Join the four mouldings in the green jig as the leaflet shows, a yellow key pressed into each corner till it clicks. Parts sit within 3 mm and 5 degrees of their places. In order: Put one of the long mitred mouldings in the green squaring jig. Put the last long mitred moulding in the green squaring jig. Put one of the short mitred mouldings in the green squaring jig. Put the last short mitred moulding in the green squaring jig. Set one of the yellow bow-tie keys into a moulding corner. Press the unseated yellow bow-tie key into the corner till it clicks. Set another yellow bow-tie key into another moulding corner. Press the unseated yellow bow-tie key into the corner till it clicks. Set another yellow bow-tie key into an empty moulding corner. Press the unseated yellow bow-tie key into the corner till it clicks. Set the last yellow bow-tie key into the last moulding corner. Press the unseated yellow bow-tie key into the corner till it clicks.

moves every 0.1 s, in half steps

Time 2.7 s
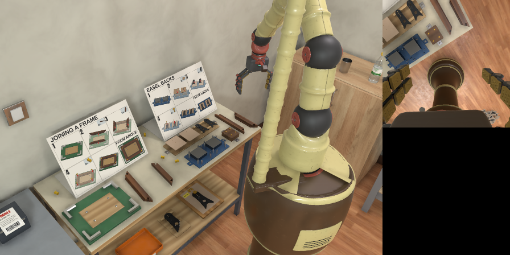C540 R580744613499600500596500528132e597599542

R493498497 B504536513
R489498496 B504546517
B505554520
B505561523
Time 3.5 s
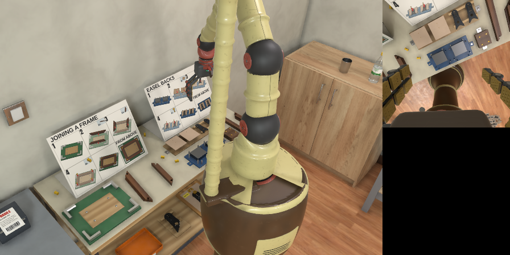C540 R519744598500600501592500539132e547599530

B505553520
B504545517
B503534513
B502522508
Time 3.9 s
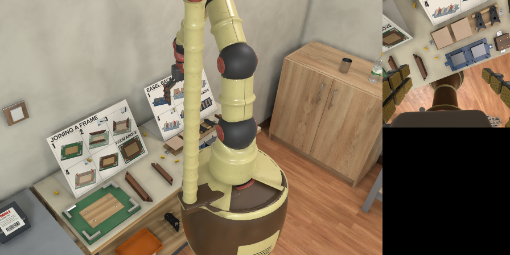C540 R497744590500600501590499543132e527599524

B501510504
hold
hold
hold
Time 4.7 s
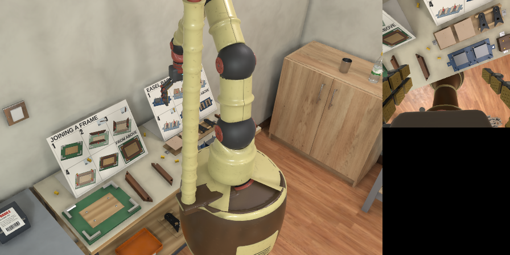C540 R495744590500600501590500543132e524599522

hold
R518508509500500500460
R532520521500498500460
R551536534500496500460
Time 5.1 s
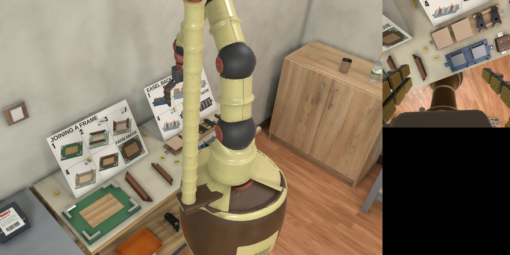C540 R499747592500600500590500544132e524600525

R563546546500496500500
R579560555500492500500
R590568563502488500500
R597572566502486500460
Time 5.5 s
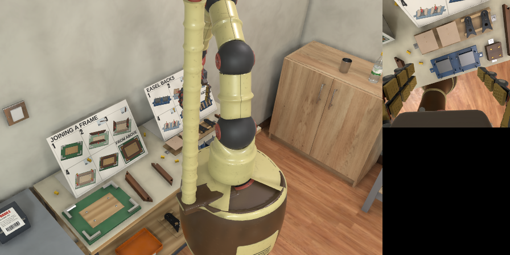C540 R515760605500600499587501550115e529609538

R597572566502486500460
R595572567502486500460
R595572569504486499460
R595572569504486499460
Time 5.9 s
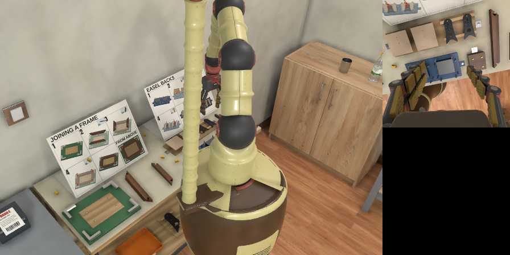C540 R534776619499600499581501558078e538622553

R595572569504486499460
R593572567502486498465
R593572567502486498500
R591572567502486500500
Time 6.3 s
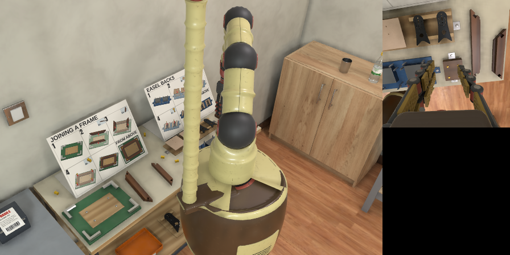C540 R553791634499600498575502566042e549639565

R589570566504486499500
R579566555504490497500
R563560544504492497500
R539550528
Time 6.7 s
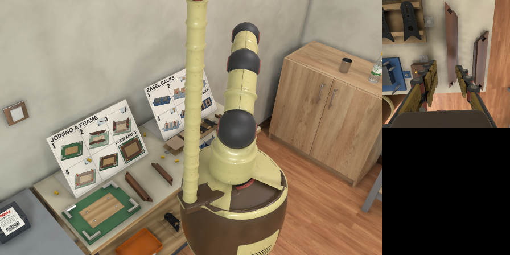C540 R568805645499600499570502571038e559658573

R521538517
R507520505
R502504500
hold
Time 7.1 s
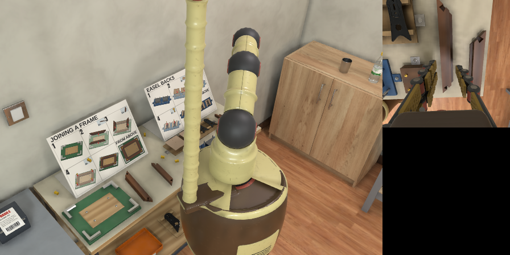C540 R570809647500600500570500571038e561664575

hold
hold
hold
R497494496
hold
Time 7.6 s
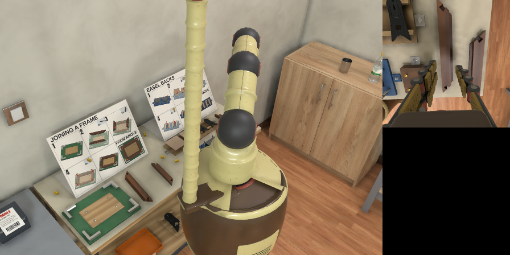C540 R570809646500600500570500571038e560663575

R497492494
hold
hold
hold
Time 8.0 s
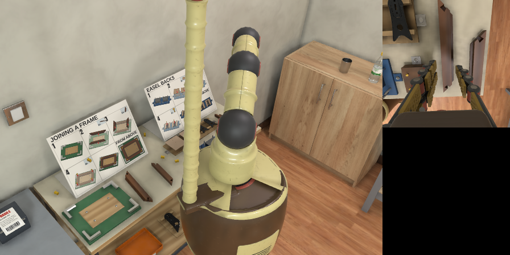C540 R570809646500600500570500571038e560663574

R498522500
R498544500
R497554496
R500540498
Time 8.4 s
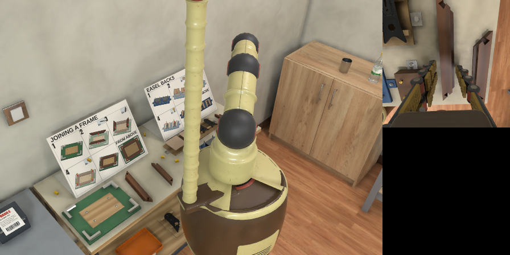C540 R570818647500600499570501571038e560670576

R499520496
R499504496
hold
hold
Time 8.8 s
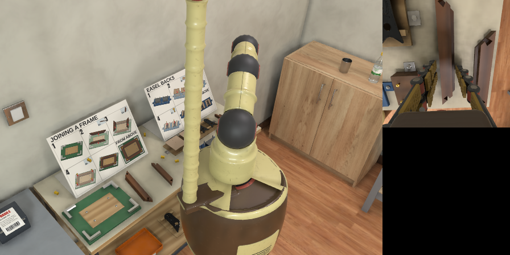C540 R570820646500600500570500571038e560672576

R499498496500500500477
hold
R500496498
hold
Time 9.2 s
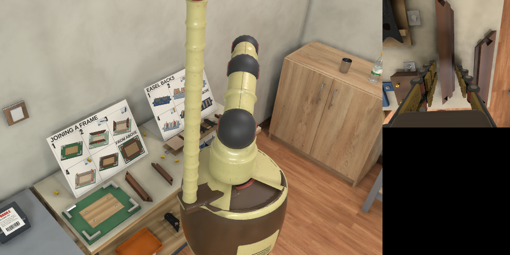C540 R570820647500600500570500571037e561672576

hold
hold
hold
hold
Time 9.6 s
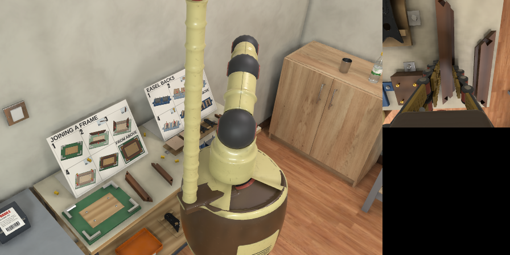C540 R570820646500600500570500571023e561672576

hold
hold
R499494496502500500490
R499476496
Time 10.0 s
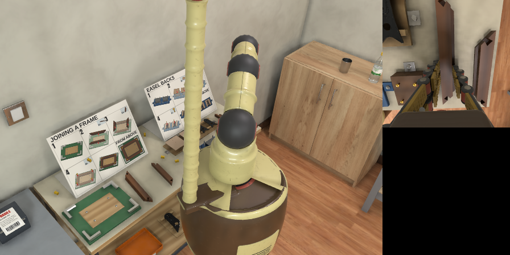C540 R570819646500600500570500571023e561672576

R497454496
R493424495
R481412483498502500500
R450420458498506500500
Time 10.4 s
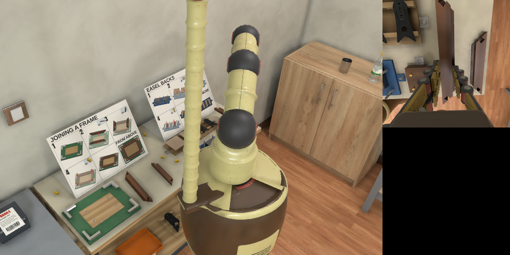C540 R567805645500600501571500570023e559660574

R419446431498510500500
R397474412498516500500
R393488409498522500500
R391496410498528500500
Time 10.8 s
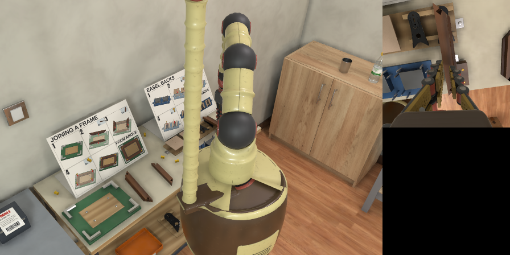C540 R547801628500600501579499561013e548646567

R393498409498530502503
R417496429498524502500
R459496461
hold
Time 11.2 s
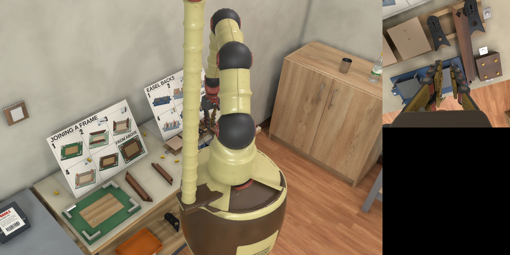C540 R533800616500600500587500550015e538641563

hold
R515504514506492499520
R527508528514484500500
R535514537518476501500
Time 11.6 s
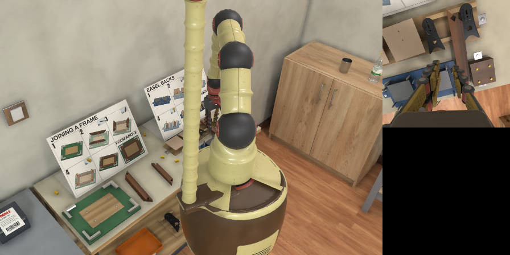C540 R537802620500600506583497556029e540642563

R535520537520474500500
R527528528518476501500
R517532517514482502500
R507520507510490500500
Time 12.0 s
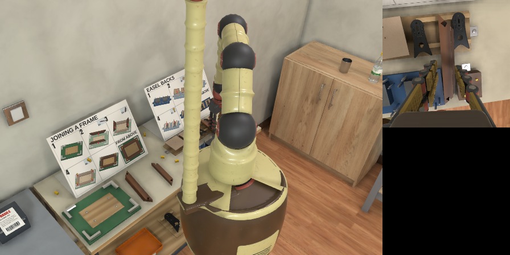C540 R542809626497599516574491567035e545647565

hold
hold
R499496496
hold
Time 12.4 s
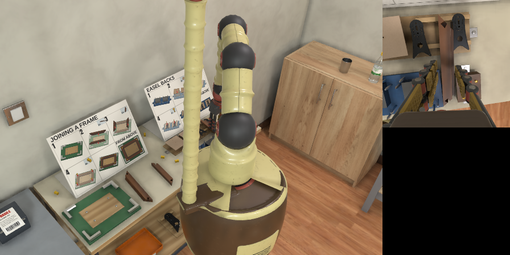C540 R542809626497598518573490567035e545647565

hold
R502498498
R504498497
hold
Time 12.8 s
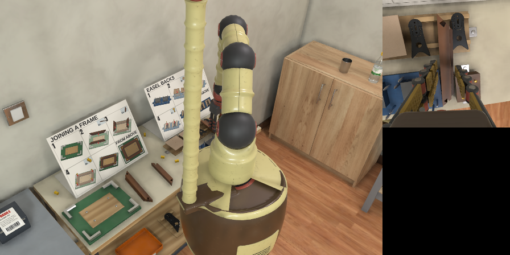C540 R543809626497598518573490567035e545648565

hold
hold
R494512501498500498500
R492526503496502499500
R493534505498502498500
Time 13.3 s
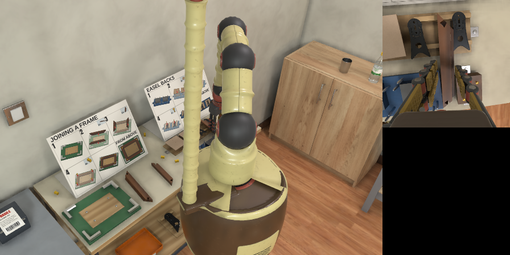C540 R542812626498599516574491567035e544651567

R497524505
R498512498
hold
hold
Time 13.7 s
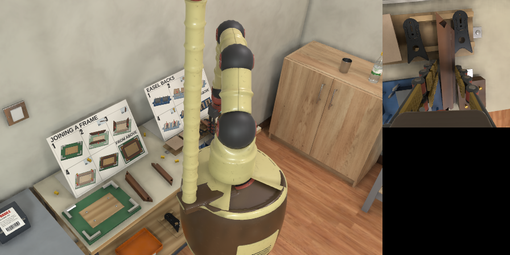C540 R541816627498599516574490567035e544654568

hold
R500498498500500500480
hold
hold
